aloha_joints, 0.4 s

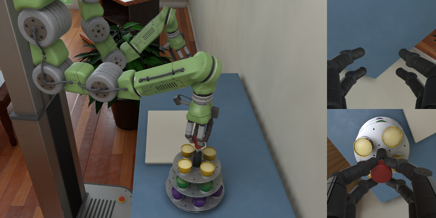R joints 7 -3 79 37 120 148 43, 538 -256 243, 0 0 -100, 36 93 0, 8, tips 19 -12 145, 18 12 146, -18 13 145, -18 -13 146. L joints 32 2 8 116 127 135 45, 437 431 172, 27 22 -94, -62 78 0, 54, tips 19 35 146, 18 -35 147, -18 -34 146, -18 34 146. Torso joints 817. Base. Camera 518 -1054 919, -9 81 -58, 99 12 0
[0.558, 0.042, 0.133, 2.033, 2.220, 2.359, 0.784, 0.43, 0.019, 0.035, 0.146, 0.018, -0.035, 0.147, -0.018, -0.034, 0.146, -0.018, 0.034, 0.146, 0.130, -0.047, 1.375, 0.642, 2.092, 2.584, 0.759, 0.07, 0.019, -0.012, 0.145, 0.018, 0.012, 0.146, -0.018, 0.013, 0.145, -0.018, -0.013, 0.146, 0.817, 0.000, 0.000, 0.000]

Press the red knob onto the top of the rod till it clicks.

[0.559, 0.042, 0.133, 2.033, 2.220, 2.360, 0.783, 0.43, 0.019, 0.035, 0.146, 0.018, -0.034, 0.147, -0.018, -0.034, 0.146, -0.018, 0.034, 0.146, 0.129, -0.046, 1.368, 0.647, 2.096, 2.579, 0.763, 0.00, 0.018, 0.002, 0.138, 0.018, -0.012, 0.134, -0.018, -0.008, 0.135, -0.018, 0.012, 0.133, 0.817, 0.000, 0.000, 0.000]
